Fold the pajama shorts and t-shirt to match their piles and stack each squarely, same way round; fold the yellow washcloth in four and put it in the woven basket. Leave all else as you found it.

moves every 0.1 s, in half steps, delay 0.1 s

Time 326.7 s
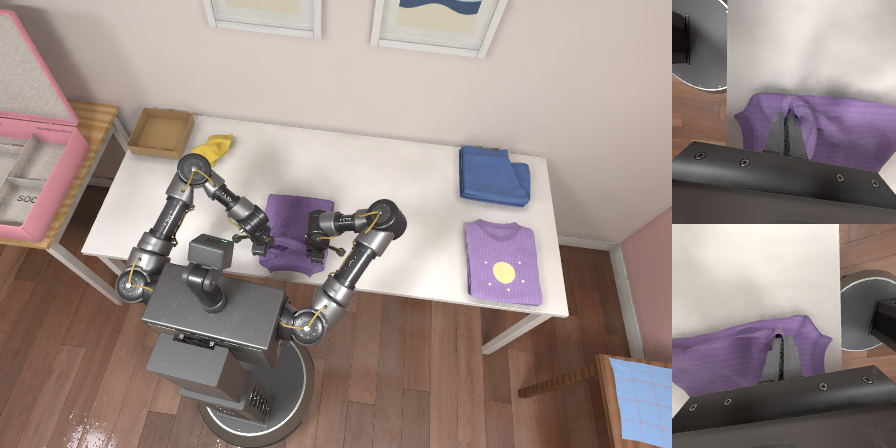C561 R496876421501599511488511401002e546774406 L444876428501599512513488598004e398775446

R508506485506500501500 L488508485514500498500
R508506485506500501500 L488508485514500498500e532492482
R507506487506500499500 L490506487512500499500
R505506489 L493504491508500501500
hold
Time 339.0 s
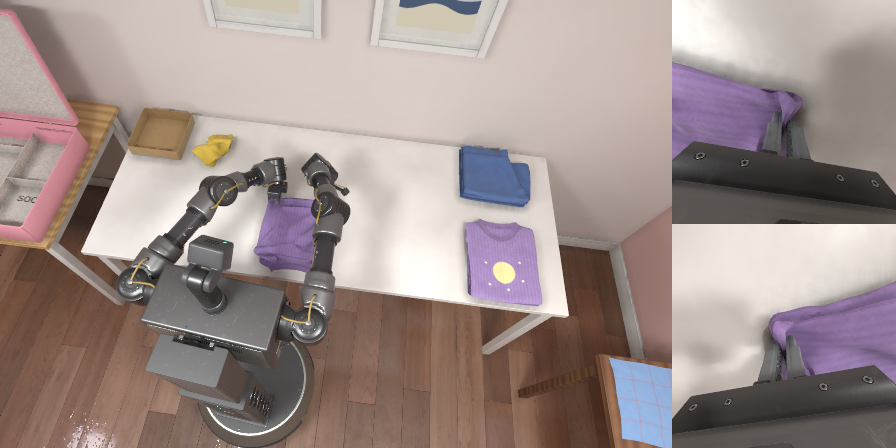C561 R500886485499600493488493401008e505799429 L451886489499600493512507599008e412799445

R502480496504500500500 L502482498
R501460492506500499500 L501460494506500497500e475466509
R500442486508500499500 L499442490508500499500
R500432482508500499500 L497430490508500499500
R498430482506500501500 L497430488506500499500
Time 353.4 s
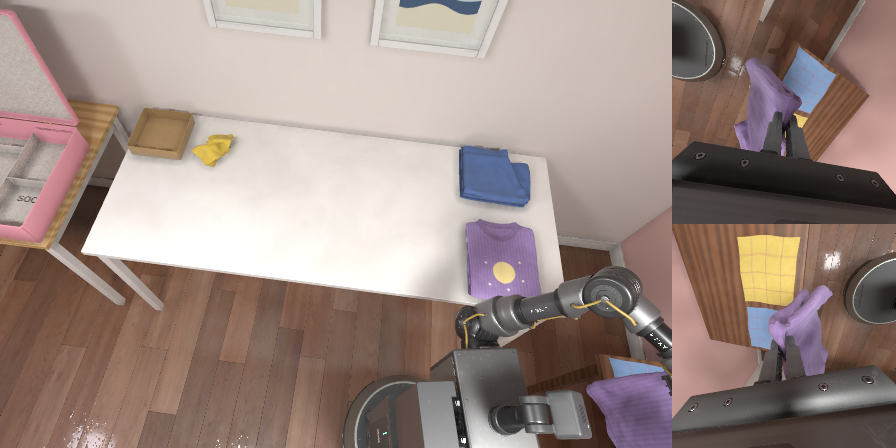C561 R738785248527596505405528483007e671728198 L729785297527596505595473517008e663725335

B524502585
B524503585
B525503586
B525503585
B525503586
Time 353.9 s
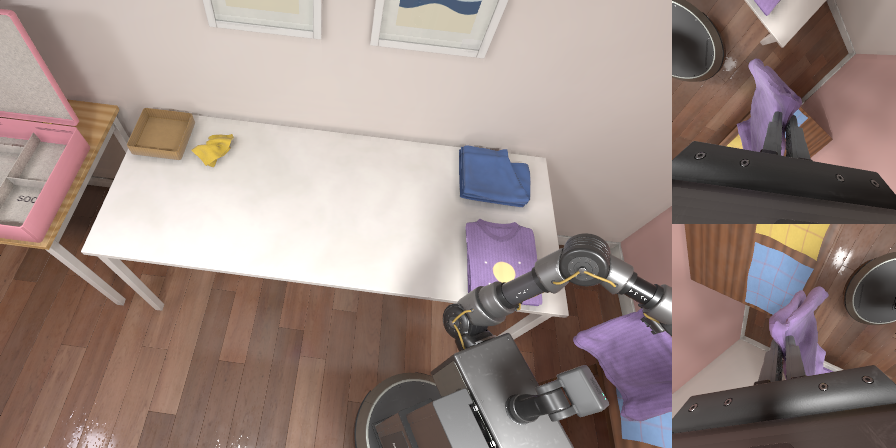C561 R751785296524596513416528454007e703728227 L727785340524596513584472546008e653725355

B524503585
B524503584
B525503586
B524503583
B523503581
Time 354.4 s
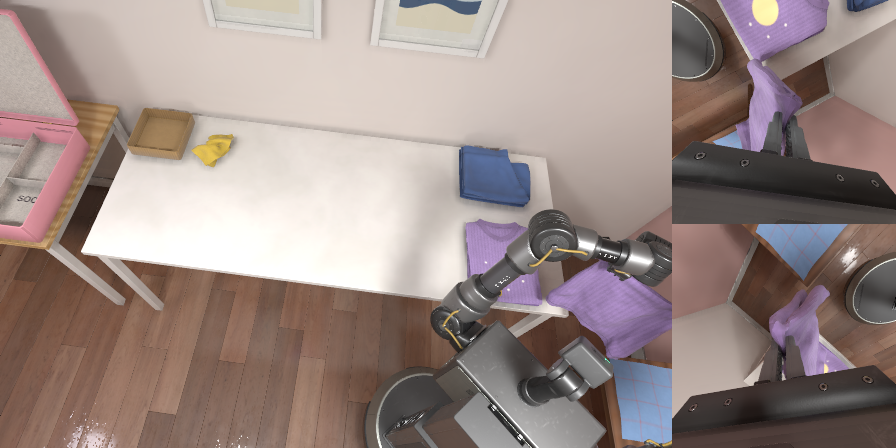C561 R749785346519596521435528429007e725728266 L712785380519596520565472571008e637725370

B522503577
B522503575
B521503572
B520502568
B519502565
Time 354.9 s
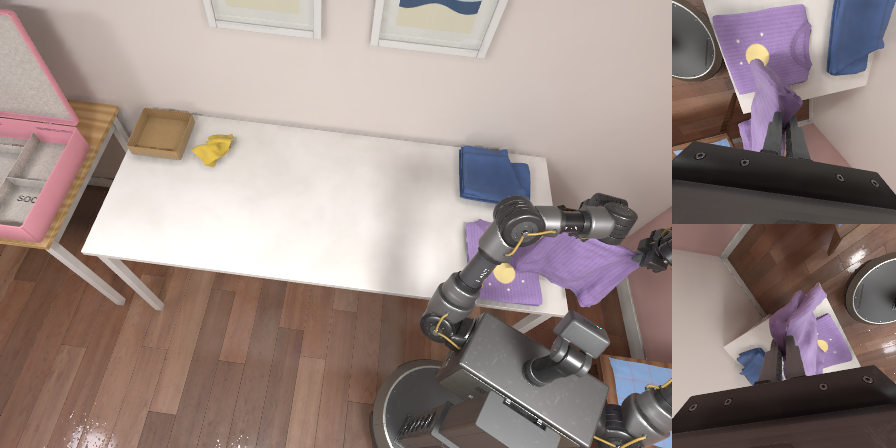C561 R731785392511596525460528413007e734728312 L685785413512596525540473588008e615725381

B518502561
R500498498 L500498498 B516502555
B515502551
B513502547
B512502541
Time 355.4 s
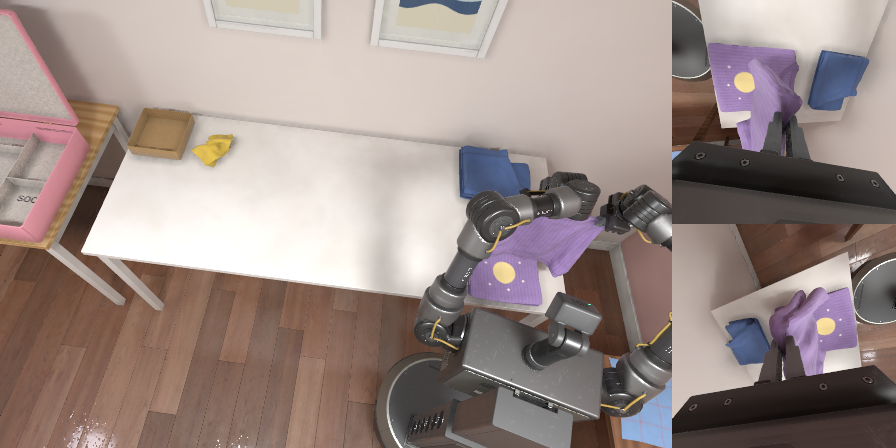C561 R711785419506596527479528406007e731728341 L662785429506596527520473594008e600725383

L502500498 B510502537
R502498496 B509502532
B507502526
B506502521
B504502516
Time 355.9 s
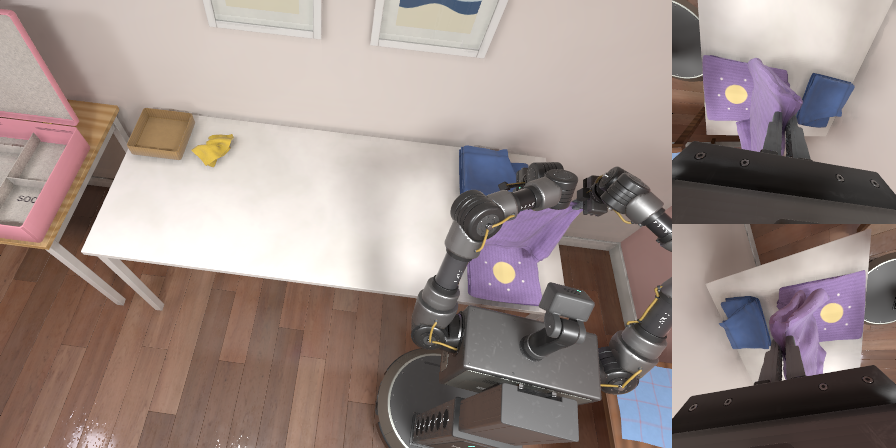C561 R699785430503596528490528404007e728728355 L649785436503596527510473596008e593725383

R502500498 L502498498 B502501511
hold
L502498498
hold
hold
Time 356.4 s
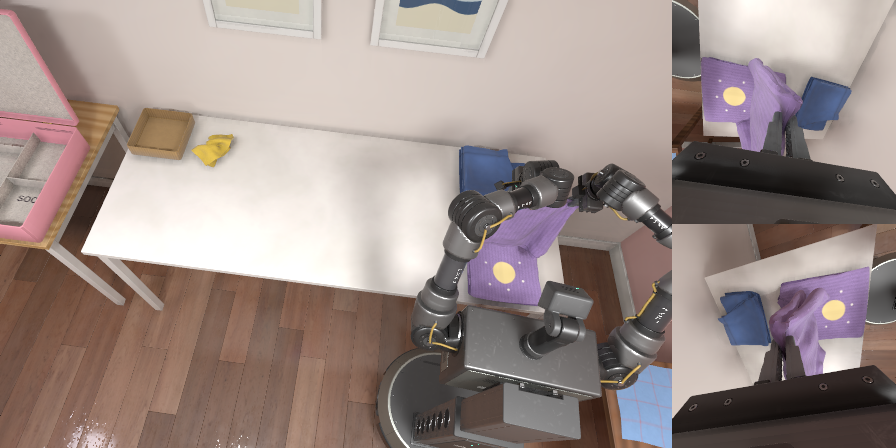C561 R697785432502596528492528404007e727728358 L647785436502596527508472596008e592725383

hold
hold
hold
hold
B500500500
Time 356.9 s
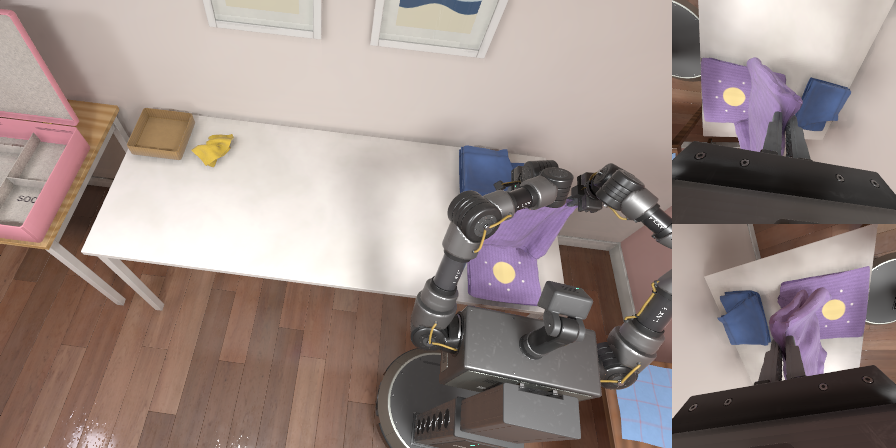C561 R696785432502596528492528404007e726728358 L647785436502596527508472596008e591726383

hold
hold
hold
hold
hold
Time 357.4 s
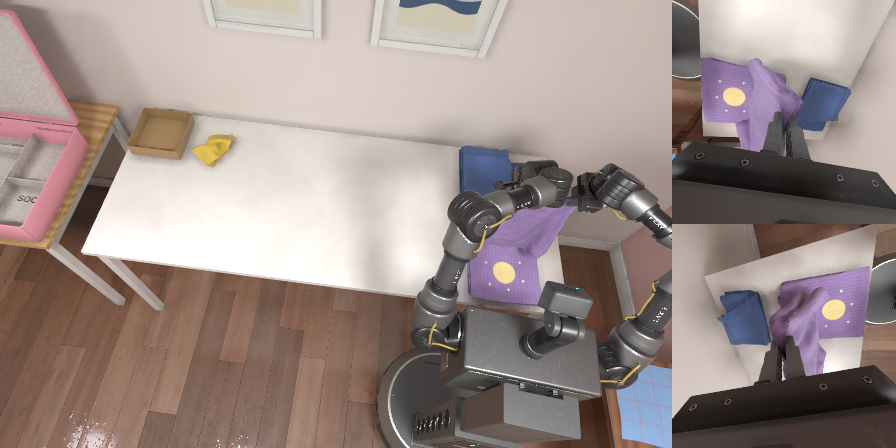C561 R696785432502596528492528404007e726728359 L647785436502596527508472596008e591726383

hold
hold
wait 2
R503500510502500500500 L503500512502500500500
R507500523504500500500 L507500523504500500500
R511502539506500499500 L511502541506502499500
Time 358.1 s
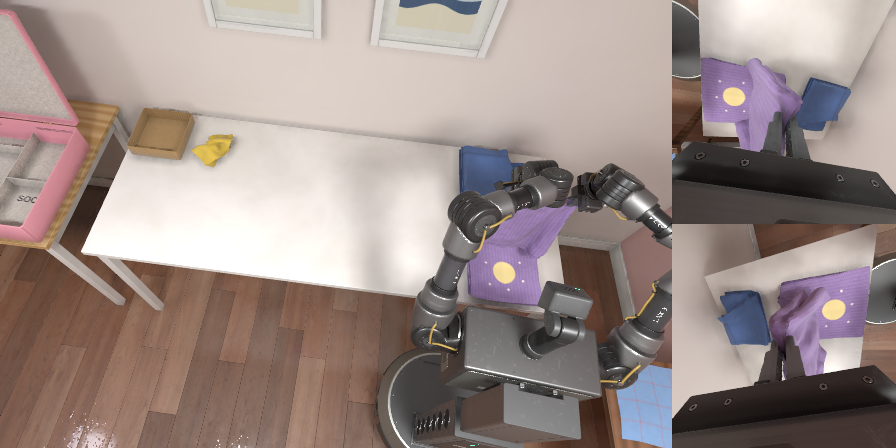C561 R697785433502596528492528404007e726728359 L647785437502596528508472596008e592726383

R514504551508502499500 L514504553508502499500
R515504557510502499500 L515504561510502499500
R517504556512502499500 L515502561512502499500
R517502554512502499500 L515502561512502499500
R517502554512502499500 L517502558510502499500
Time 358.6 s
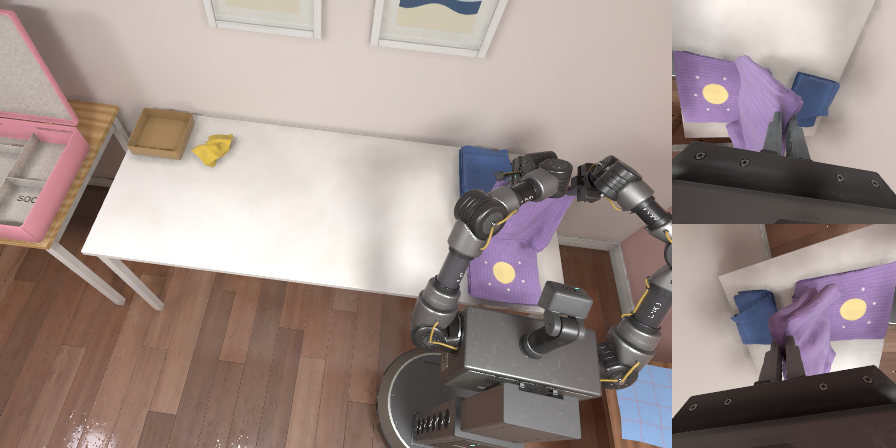C561 R700786445503594534491534407007e724731364 L650786450504594534509466594008e598729387

R515504555510502499500 L517504558510500499500
R515506557510500499500 L515506559510500501500
R513508559510500499500 L513508559510500501500
R513510559510500497500 L513510559510500499500
R513512557510500497500 L513512559510500499500
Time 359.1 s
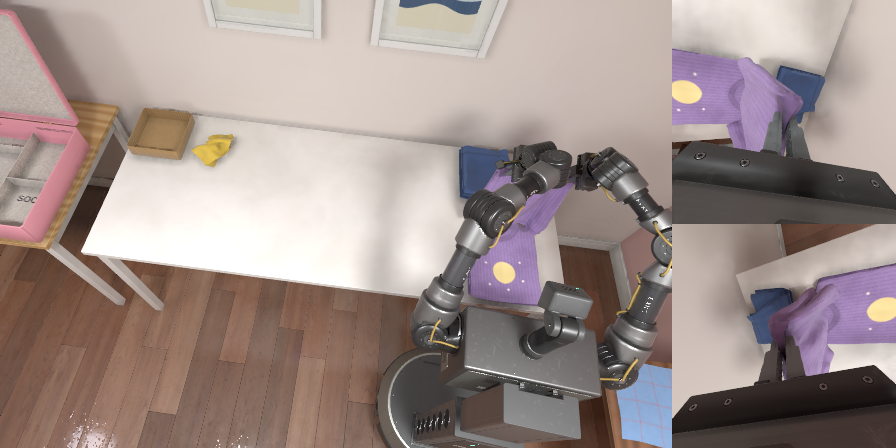C561 R704788459504591542490542410007e722736371 L654787464504591541510459590008e606736391

R513512557510500499500 L513512559510500499500
R513512557510500499500 L513512557510500499500
R513514555508500499500 L515514555510500499500
R509524543508500499500 L509524543508500499500
R506534530508500499500 L505534528508500499500e495524527
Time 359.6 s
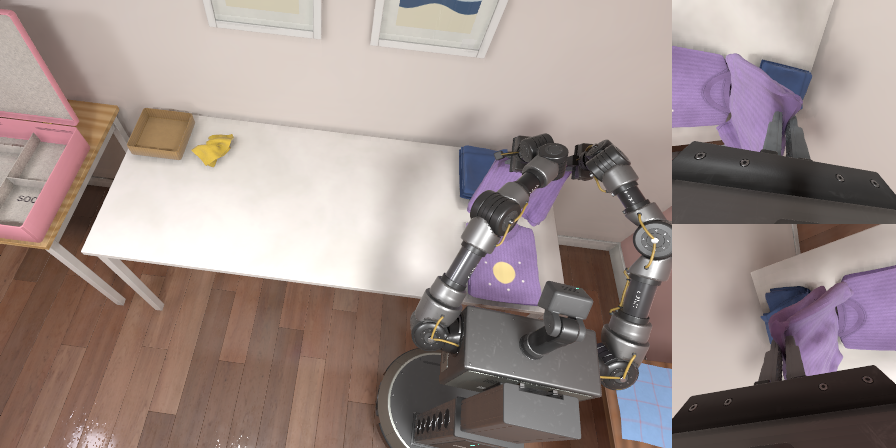C561 R707791473505588548490548413007e717742379 L658791479505588548510452587008e614744396

R504534514 L502536514e481518524
R500528502 L500528502e482510518
R500516498502500500500 L500514498502500500500e485504510
hold
L500500500
